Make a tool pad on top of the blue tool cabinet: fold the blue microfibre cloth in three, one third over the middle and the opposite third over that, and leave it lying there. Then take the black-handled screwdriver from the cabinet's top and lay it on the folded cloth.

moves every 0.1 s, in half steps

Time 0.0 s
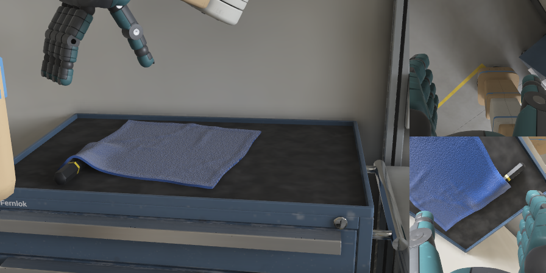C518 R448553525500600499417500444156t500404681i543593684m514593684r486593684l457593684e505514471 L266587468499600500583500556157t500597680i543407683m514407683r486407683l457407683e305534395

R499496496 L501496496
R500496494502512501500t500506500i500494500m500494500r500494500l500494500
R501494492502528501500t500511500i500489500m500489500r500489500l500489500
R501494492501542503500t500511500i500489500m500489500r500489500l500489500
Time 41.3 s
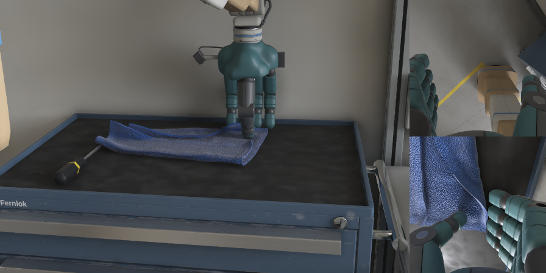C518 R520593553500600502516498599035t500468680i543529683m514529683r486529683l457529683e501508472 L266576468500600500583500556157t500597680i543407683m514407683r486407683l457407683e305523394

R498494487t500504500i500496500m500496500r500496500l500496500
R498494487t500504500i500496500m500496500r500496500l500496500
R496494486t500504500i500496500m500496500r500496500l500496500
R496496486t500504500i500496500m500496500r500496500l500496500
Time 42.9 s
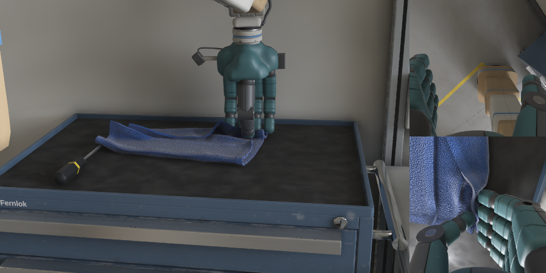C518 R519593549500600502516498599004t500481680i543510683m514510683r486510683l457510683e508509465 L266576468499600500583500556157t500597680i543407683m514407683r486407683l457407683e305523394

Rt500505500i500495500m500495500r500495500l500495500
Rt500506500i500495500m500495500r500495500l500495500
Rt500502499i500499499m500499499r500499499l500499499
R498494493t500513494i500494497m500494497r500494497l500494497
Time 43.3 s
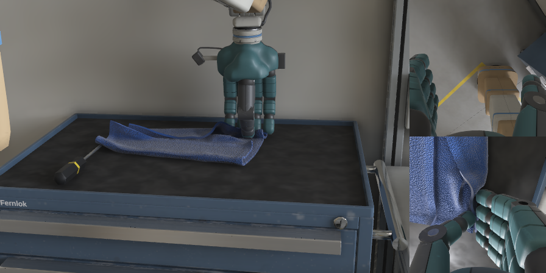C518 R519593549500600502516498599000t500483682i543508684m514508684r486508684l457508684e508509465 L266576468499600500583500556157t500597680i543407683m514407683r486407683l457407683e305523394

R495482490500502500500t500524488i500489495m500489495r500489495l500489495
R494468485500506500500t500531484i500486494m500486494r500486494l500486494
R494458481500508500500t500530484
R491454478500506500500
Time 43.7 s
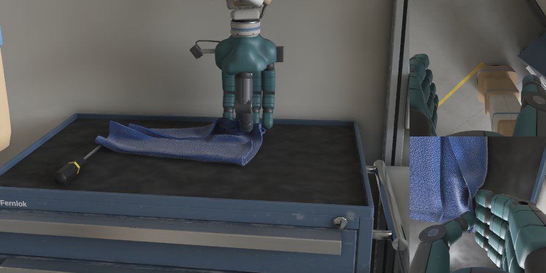C518 R518588547501600502520498598000t500484680i543506683m514506683r486506683l457506683e513506462 L266576468500600500583500556157t500597680i543407683m514407683r486407683l457407683e305523394

R491458478500506500500
R493464483497506501500
R497478490
R498490495
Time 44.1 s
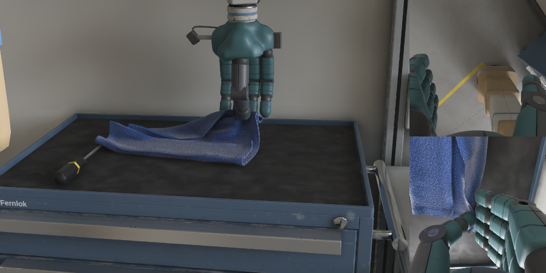C518 R517582544501600501523499597000t500484680i543506683m514506683r486506683l457506683e517502460 L266576468500600500583500556157t500597680i543407683m514407683r486407683l457407683e305523394

hold
hold
hold
hold
hold
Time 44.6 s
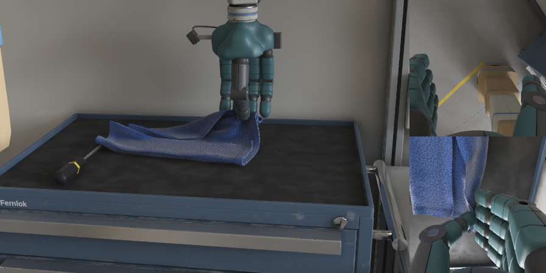C518 R517582544500600501523499597000t500484680i543506683m514506683r486506683l457506683e517502460 L266576468499600500583500556157t500597680i543407683m514407683r486407683l457407683e305523394

R495484477502506501500
R487474459502510501500
R484468444502514501500
R480472436500516500500
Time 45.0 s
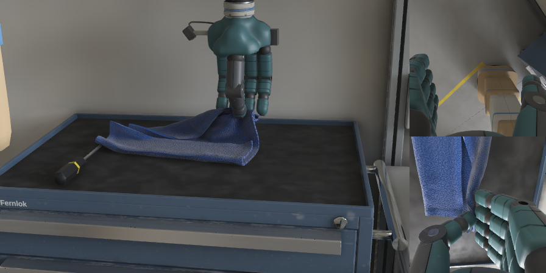C518 R514578537501600501529499596000t500484680i543506683m514506683r486506683l457506683e525495454 L266576468500600500583500556157t500597680i543407683m514407683r486407683l457407683e304523394

R477482431499516502500
R477494433499516502500
R479508438499514502500
R484518444499512502500
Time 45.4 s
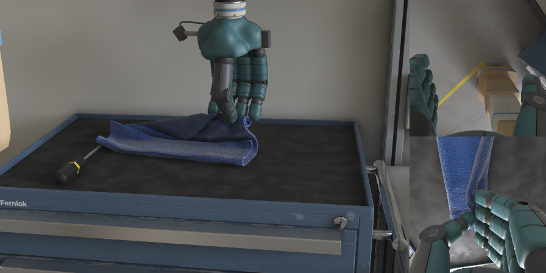C518 R510578524501600501539499592000t500484680i543506683m514506683r486506683l457506683e532481447 L266576468500600500583500556157t500597680i543407683m514407683r486407683l457407683e304523395

R487526453499508502500
R490528461499506502500
R492528468499506502500
R493524472
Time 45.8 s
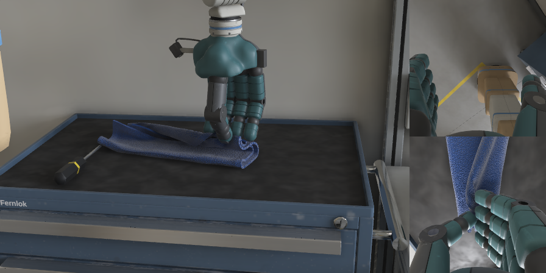C518 R507584515500600501545499589000t500484680i543506683m514506683r486506683l457506683e534482443 L266576468499600500583500556157t500597680i543407683m514407683r486407683l457407683e305523395

R496512482
hold
hold
hold
R501496496
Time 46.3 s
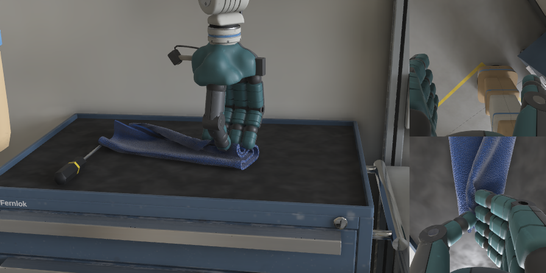C518 R506588513500600500546500589000t500484680i543506683m514506683r486506683l457506683e534484442 L266577468500600500583500556157t500597680i543407683m514407683r486407683l457407683e305523395

hold
hold
hold
R501492496t500528485i500489495m500489495r500489495l500489495
R501490496t500514492i500500498m500500498r500500498l500500498
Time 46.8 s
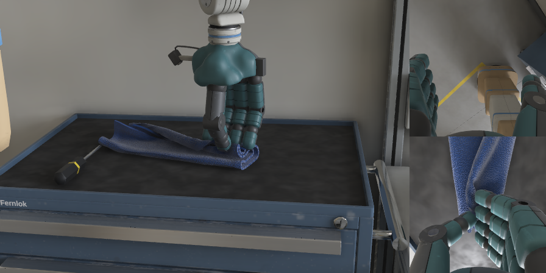C518 R506588513500600500545500589000t500484680i543506683m514506683r486506683l457506683e534484442 L266576468499600500583500556157t500597680i543407683m514407683r486407683l457407683e305523395

R499490496t500494498i500515500m500515500r500515500l500515500
R499490496t500484500
R499490496t500481501i500517500m500519500r500519500l500517500
R499490496t500485502i500512501m500514501r500514501l500512501
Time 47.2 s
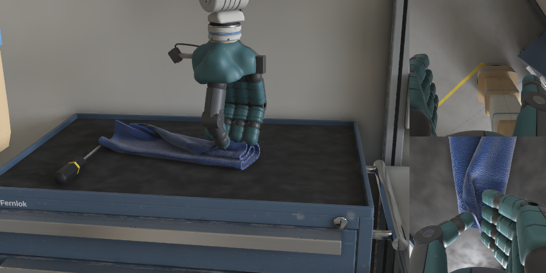C518 R506587513500600500546500589013t500479679i543518683m514518683r486518683l457518683e534483443 L266576468499600500583500556157t500597680i543407683m514407683r486407683l457407683e305523395

R501490496t500492501m500509500r500509500
R499486496m500504500r500504500
R494466498500490500500t500499500i500501500m500501500r500501500l500501500
R487446500500478500500
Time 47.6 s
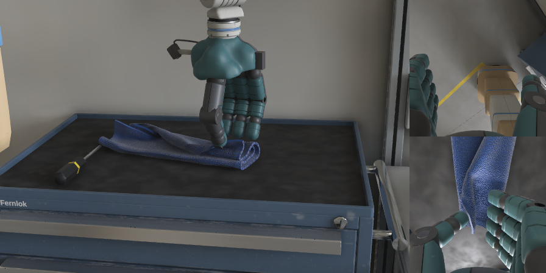C518 R506584513500600500543500590033t500469680i543528684m514528684r486528684l457528684e534478444 L266576468499600500583500556157t500597680i543407683m514407683r486407683l457407683e305523395

R481436506501464498500
R471438509498450499500
R468454514498438499500
R465472515500430500500
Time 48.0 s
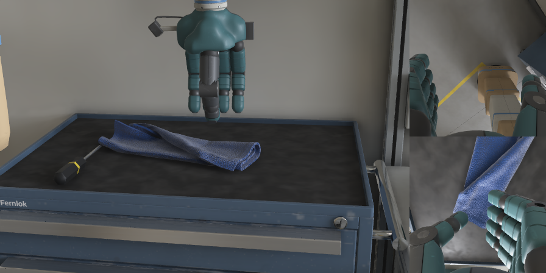C518 R500572517501600500508500600033t500469680i543528684m514528684r486528684l457528684e531467449 L266577468499600500583500556157t500597680i543407683m514407683r486407683l457407683e305523395

R463488515500426500500
R463494517500426500500
R462498519500426500500
R460500518500426500500
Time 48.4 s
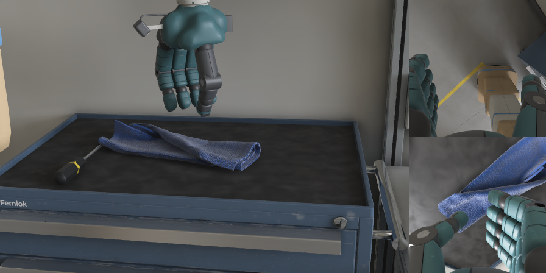C518 R491571522500600500452500588033t500469680i543528684m514528684r486528684l457528684e530482450 L266576468499600500583500556157t500597680i543407683m514407683r486407683l457407683e305523395

R460500518500426500500
R460500518501426498500
R460500518501426498500
R462500519500426500500
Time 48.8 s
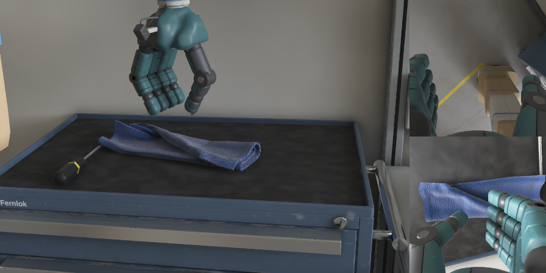C518 R483572526500600500416500554033t500469680i543528684m514528684r486528684l457528684e524497454 L266576468499600500583500556157t500597680i543407683m514407683r486407683l457407683e305523394

R464500519500426500500
R462500519503426499500
R462498519503426499500
R461498520501426498500
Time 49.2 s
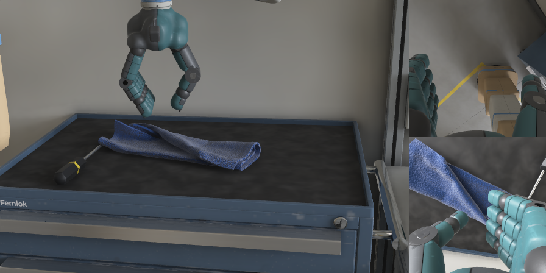C518 R475573531500600500400500499033t500469680i543528684m514528684r486528684l457528684e516507459 L266576468499600500583500556157t500597680i543407683m514407683r486407683l457407683e305523394

R459500520500426500500
R459500520500426500500
R462498519501426498500
R462498519501428498500
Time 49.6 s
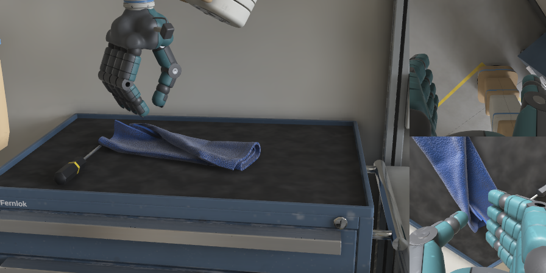C518 R466574536500600499416499445033t500469680i543528684m514528684r486528684l457528684e506515464 L266576468499600500583500556157t500597680i543407683m514407683r486407683l457407683e305523394

R464500517502430501500
R465500515502436501500
R473498512503450499500
R483496507501466498500
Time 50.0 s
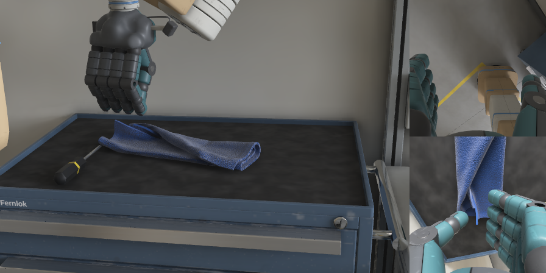C518 R458574541500600500457500410033t500469680i543528684m514528684r486528684l457528684e497519468 L266576468499600500583500556157t500597680i543407683m514407683r486407683l457407683e305523394

R493496502500482500500
hold
R499496496
hold
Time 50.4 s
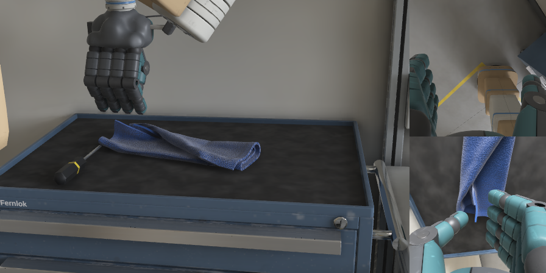C518 R457574542500600500465500406033t500469680i543528684m514528684r486528684l457528684e496519468 L266576468499600500583500556157t500597680i543407683m514407683r486407683l457407683e305523394

hold
hold
hold
R501496498
hold
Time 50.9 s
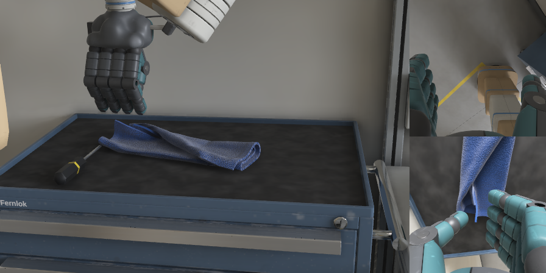C518 R457575542500600500464500407033t500469680i543528684m514528684r486528684l457528684e496519468 L266576468499600500583500556157t500597680i543407683m514407683r486407683l457407683e305523394

hold
R499496496
hold
R500506494497500501500t500494500i500506500m500506500r500506500l500506500
R502526488490500503500
R501540485485500506500
